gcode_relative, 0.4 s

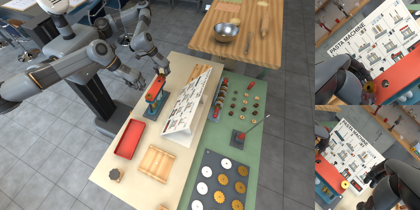R 504 -99 332, -1 0 -100, 99 16 -1, 43, tips 17 17 124, 26 76 125, 6 77 125, -13 40 67. L 546 115 222, -1 0 -100, -100 1 0, 21, tips 16 -26 123, 25 -65 124, 6 -62 124, -13 -42 57. Base. Camera 816 -445 857, -27 46 -85, 90 43 -5

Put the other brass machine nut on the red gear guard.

T1 G91 G1 X0.0 Y0.0 Z0.0 A0.0 B0.0 C0.0 S42.7
T2 G91 G1 X0.1 Y0.0 Z-4.2 A0.0 B0.0 C0.0 S6.3
